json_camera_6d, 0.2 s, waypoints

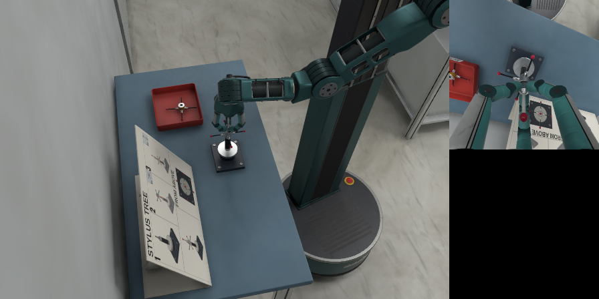R 12 -74 1397, -1 60 80, 0 80 -60, 10, tips 0 -14 151, 11 6 151, -12 7 152. Base. Camera 1254, 1 -59 -81
{"arm": {"position": [0.012, -0.074, 1.397], "rotation": [1.000, 0.006, 0.013, 0.003, 0.803, -0.596], "gripper": 0.010, "thumb": [0.000, -0.014, 0.151], "index": [0.011, 0.006, 0.151], "middle": [-0.012, 0.007, 0.152]}, "base": [0.000, 0.000, 0.000]}

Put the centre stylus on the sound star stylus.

{"arm": {"position": [0.011, -0.075, 1.397], "rotation": [0.980, 0.169, -0.109, -0.201, 0.788, -0.582], "gripper": 0.000, "thumb": [0.000, -0.013, 0.151], "index": [0.009, 0.005, 0.150], "middle": [-0.010, 0.005, 0.151]}, "base": [0.000, 0.000, 0.000]}
